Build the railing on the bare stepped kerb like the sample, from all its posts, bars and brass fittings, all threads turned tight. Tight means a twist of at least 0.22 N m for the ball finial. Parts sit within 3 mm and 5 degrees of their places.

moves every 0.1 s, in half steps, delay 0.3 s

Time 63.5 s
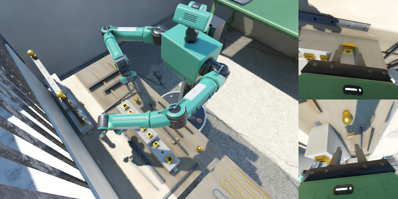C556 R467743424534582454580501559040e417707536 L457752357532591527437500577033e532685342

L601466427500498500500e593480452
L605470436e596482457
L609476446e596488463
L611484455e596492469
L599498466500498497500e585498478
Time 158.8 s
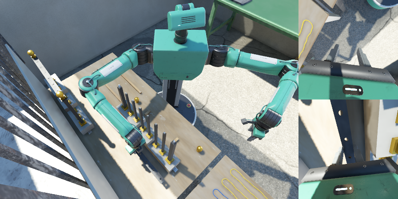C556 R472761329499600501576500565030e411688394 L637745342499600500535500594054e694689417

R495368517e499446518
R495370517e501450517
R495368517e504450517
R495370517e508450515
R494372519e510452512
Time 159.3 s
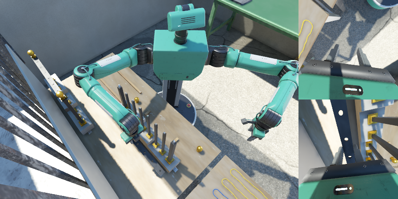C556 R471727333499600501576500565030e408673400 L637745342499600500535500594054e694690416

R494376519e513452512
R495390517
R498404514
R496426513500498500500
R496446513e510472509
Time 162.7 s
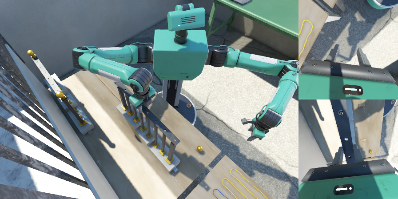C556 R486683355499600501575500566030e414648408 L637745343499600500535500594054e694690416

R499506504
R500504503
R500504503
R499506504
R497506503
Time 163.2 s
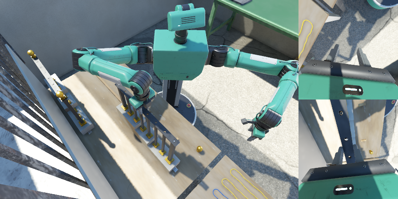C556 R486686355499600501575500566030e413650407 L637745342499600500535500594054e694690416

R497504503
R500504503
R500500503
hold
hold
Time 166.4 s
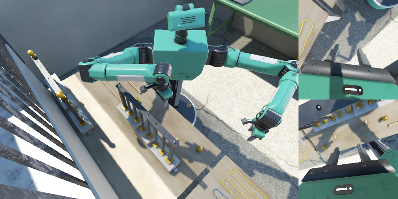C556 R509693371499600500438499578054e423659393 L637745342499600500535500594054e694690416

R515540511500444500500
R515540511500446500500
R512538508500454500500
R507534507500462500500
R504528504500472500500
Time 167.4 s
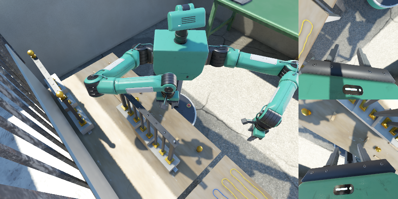C556 R516712373499600501400499507054e426673385 L637745342499600500535500594054e694690416

hold
hold
R496498502
Re497496503
R497498500
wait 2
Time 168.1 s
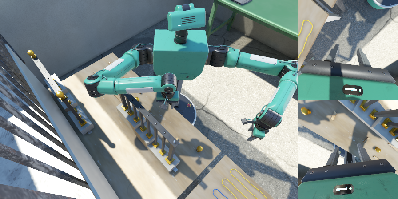C556 R516712374499600501400499507054e426673385 L637745342499600500535500594054e694690416

hold
B497499493
B492497479
B487495464
B483494452
R495498506 B479493442
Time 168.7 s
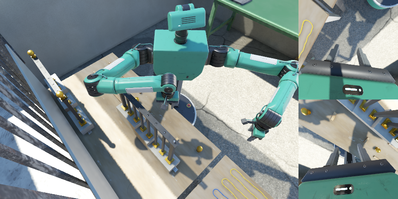C556 R515712374499600501400499508054e425673386 L636746342499600500536500593054e693690416

B475492434
B474492430
B474492429
B474492430
B477492436
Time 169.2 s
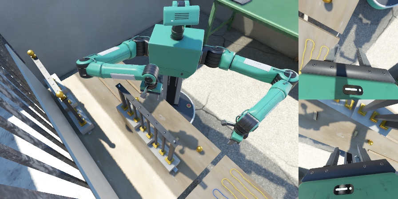C556 R490712394499600501404499529054e404673431 L601745337499600500555500583054e671690394

B481493446
B484495456
B489497469
B494498484
hold
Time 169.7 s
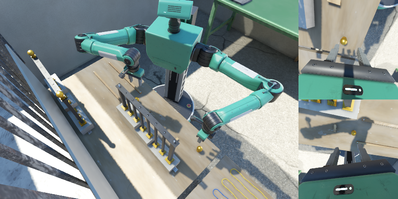C556 R470712420500600501413499549054e395673469 L566745340500600500572500569054e649690381

hold
hold
hold
hold
R499526504 L513496495
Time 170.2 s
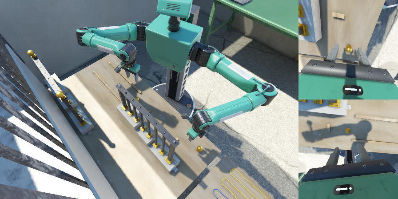C556 R466712427500600501416499555054e393673481 L557745341500600500576500565054e642690378

R501558501500496500500 L526500483
R501588501500482500500 L536522476
R503610503499468499500 L541546470
R503620503499458499500e490572496 L538558473
R503620503500454500500e493566496 L532554480
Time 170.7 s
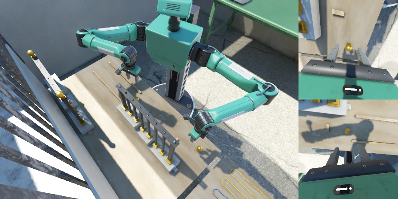C556 R466721427499600501415499552054e392679480 L560746339499600500576500565054e645691380

R500606503499460501500 L521544489
R500594503497466500500 L511536494
R500570503499476499500 L504518498
R500550503500486500500
R500526503
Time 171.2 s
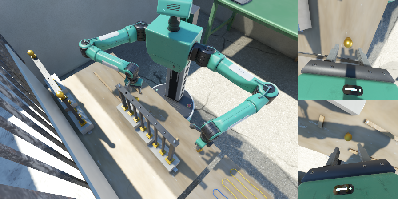C556 R467752427500600501401499517054e391697479 L569760333499600501576500565054e648695382

hold
hold
hold
R499524501499498499500
R499552501
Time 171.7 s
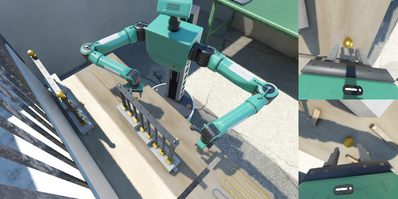C556 R467762427500600501400500508054e391702479 L569762332499600500576500565054e648695382

R499558501
R499546501
R500526503
R500508503499500501460
R500500503500500500460
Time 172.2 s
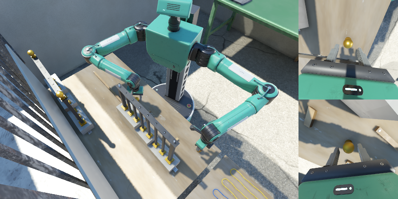C556 R467772427500600500400500507054e392707479 L569762332499600500576500565054e648695382

R500498503500500500460
R500498503500502500465
R500492503
R499470501
R500442500
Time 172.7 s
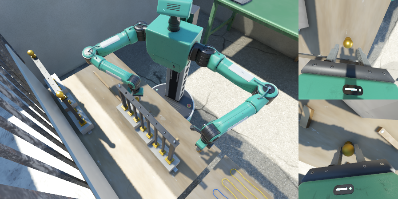C556 R467774427500600500400500507035e392709479 L569762332499600500576500565054e648695382

R500416494e500452494
R501400490e500438492
R501386484
R500376479
R499368477 L499494501
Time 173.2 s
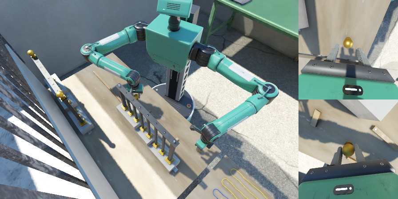C556 R467760426500600500400500508035e392703479 L569762332499600500576500565054e648694382

R500370479
R500372479e519430488
R500372476e522430488
R497372473e525432488
R495376473e530416497
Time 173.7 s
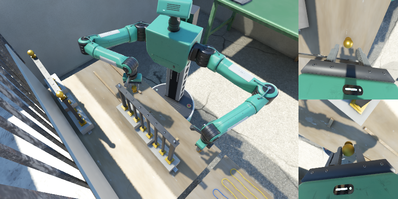C556 R467723419500600500400500507035e395680475 L569762332499600500576500565054e648695382

R490378469e534402507
R486384465e539408508
R478400461e537422507
R468414458e536438503
R460436455e528466493
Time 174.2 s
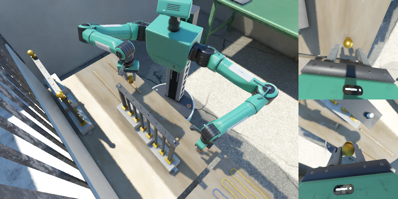C556 R465690410500600501400500507035e404657475 L569762332499600500576500565054e648695382

R455458454e521488486
R456480460
R465494470
R478500485
hold
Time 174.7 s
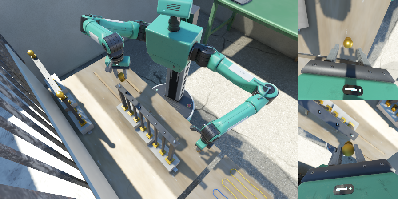C556 R456675398501600501400501507035e410648474 L569762332499600500576500565054e648695382

hold
hold
hold
hold
R500500503499500499500
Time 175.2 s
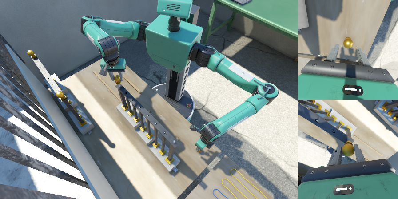C556 R453675395500600500400500507035e411648473 L569762332499600500576500565054e648695382

R501504501497498497500
R501506501497498497500
R500508503
R499508504500502497500
R499508504500510497500
R500508503500520500500
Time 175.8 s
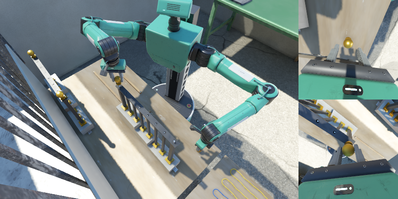C556 R453676394502600499400502506035e410650473 L569762332499600500576500565054e648695382

R500508503500524500500
R500506503500524500500
R499506504500526500500
R499508504500526500500
R499506504500526500500
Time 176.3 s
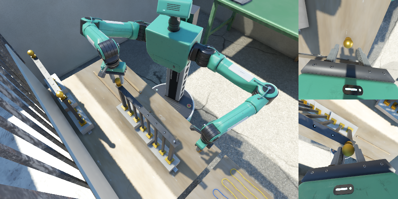C556 R453679394502600499402503521035e409651473 L569762332499600500576500565054e648695382

R500504506500526500500e503492503
R502500504500516500500
R500500503500506500500
hold
hold
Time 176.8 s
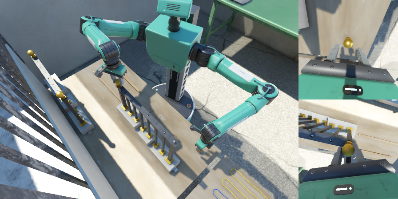C556 R453682395502600499410502544035e409649474 L569762332499600500576500565054e648695382

R499498504
hold
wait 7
R500500503500500500511 L499516501
L499536501
L499542501
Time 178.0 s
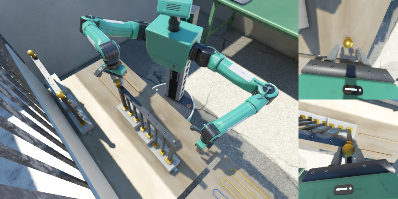C556 R453682395502600499411502545035e409649474 L569762332499600500576500565054e648695382

L501538501
L500532503
L500526503
L499514501
L500502503499500499460
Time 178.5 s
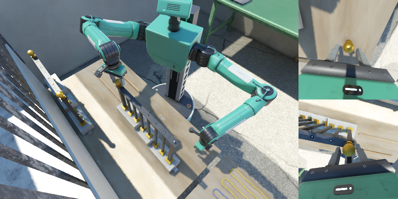C556 R453682394502600499411502545046e409649474 L569771332499600500576500565054e647697381

R499500504 L500496503499500499460
L500496503500500500461
hold
L500492503
L500470503
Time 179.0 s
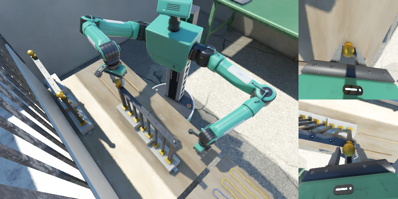C556 R453682395502600499411502545046e409649474 L569775332500600500576500565035e646698381

L499444501499498501500
L496418502500490500500
L490400502500482500500
L482388502500474500500e488472492
L476380500500468500500e477464484
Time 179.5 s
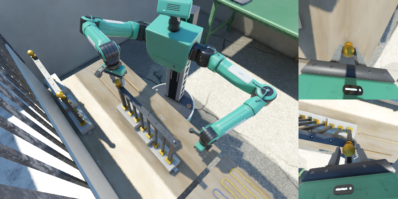C556 R453682394502600499411502545046e409649474 L569769332499600500576501565035e647697381

L467376497500462500500
L464376497500460500500
L460378496500460500500
L457382496500460500500
L452384497500462500500
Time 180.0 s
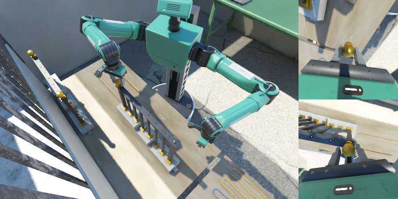C556 R453682395502600499411502545046e409650474 L564739331499600500556501583035e644689379

L449384497499464499500e435444473
L446384494499466499500e431434478
L443388491500472500500e429416489
L440396486500484500500e426404500
L438404482e420400508
